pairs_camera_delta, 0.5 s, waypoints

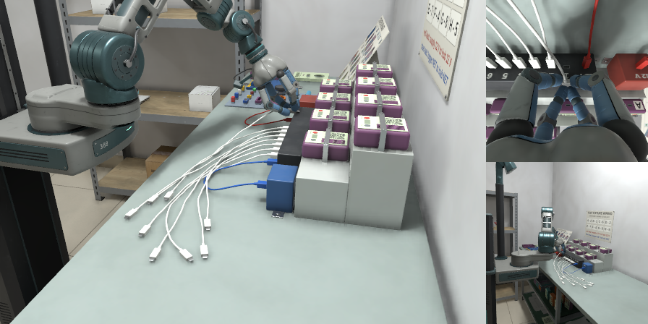R 138 -159 1200, 58 79 22, 72 -62 31, 15, tips 0 -24 156, 19 0 158, 0 10 159, -8 0 159. Base. Camera 1276, -1 -90 -44

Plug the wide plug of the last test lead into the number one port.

position x=-20 y=-7 z=+2 rotation rx=+0.0 ry=-0.1 rz=+0.2 grip=-14 thumb thumb_x=+0 thumb_y=+13 thumb_z=-6 index index_x=-24 index_y=+0 index_z=-13 middle middle_x=+0 middle_y=-28 middle_z=-18 ring ring_x=+25 ring_y=+0 ring_z=-17 | base forward=+0 left=+0 turn_left=+0.0
